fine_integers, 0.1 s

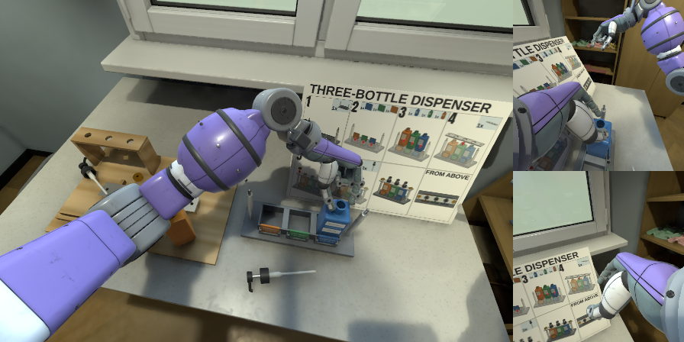R 408 -449 243, 45 45 -78, 71 -70 0, 31, tips 15 15 124, 15 78 125, 6 43 74, -10 40 66. L 379 -153 161, -54 -19 -82, -35 94 1, 17, tips 15 -24 125, 16 -68 126, 7 -45 63, -10 -42 56. Base. Head 3 54. Camera 148 4 572, 58 3 -81, 5 -100 0
40774,-44889,24277,-25277,-10606,-9021,3064,1474,1498,12422,1518,7778,12525,628,4347,7395,-1000,4031,6581,37905,-15253,16116,4515,-24929,1295,1681,1514,-2431,12453,1576,-6762,12603,677,-4462,6334,-991,-4239,5647,0,0,0,507,9479

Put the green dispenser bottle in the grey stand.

40775,-44889,24282,-25277,-10606,-9022,3025,1479,1496,12423,1521,7783,12523,629,4337,7360,-998,4031,6590,37905,-15252,17816,4508,-24931,1288,2383,1514,-2031,12453,1580,-7336,12597,677,-4362,7234,-991,-4039,6447,-16,29,0,491,9461
